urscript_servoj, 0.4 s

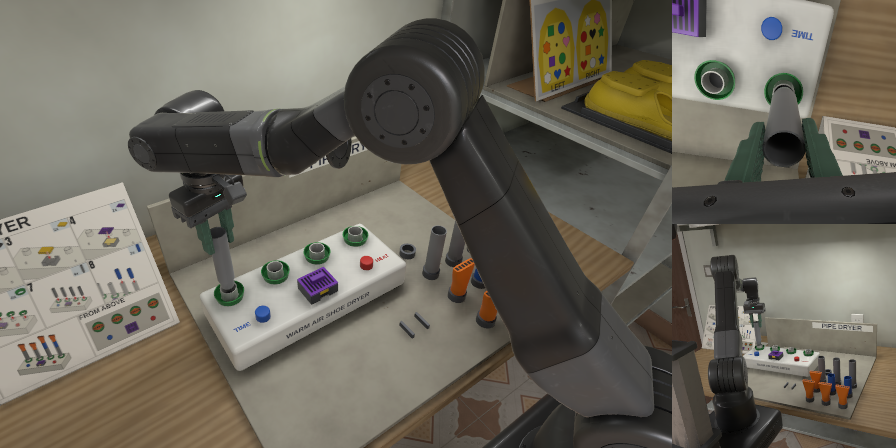R joints -30 49 55 0 76 14, 641 258 226, 0 1 -100, -26 96 1, 31. Torso joints 506. Base. Camera 44 415 743, 64 -43 -63, -56 -83 0
servoj([-0.5170, 0.8574, 0.9535, 0.0085, 1.3297, 0.2493])
rq_move(183)
set_torso([0.506])
set_base([0.000, 0.000, 0.0000])

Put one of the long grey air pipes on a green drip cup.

servoj([-0.5204, 0.8599, 0.9608, -0.0006, 1.3193, 0.2550])
rq_move(196)
